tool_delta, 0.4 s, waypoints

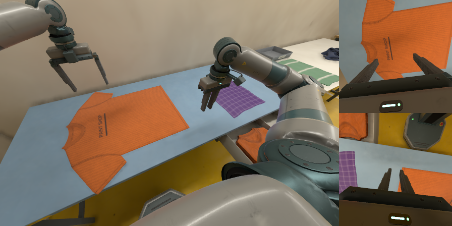R 185 402 396, -1 100 -1, -91 -1 -41, 30. L -374 313 458, 0 100 0, 91 0 42, 128. Base. Head -25 48. Camera 1410, 0 75 66, 100 0 0

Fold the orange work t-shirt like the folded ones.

R501500500500500500500 L499500499500500500500 B535507500
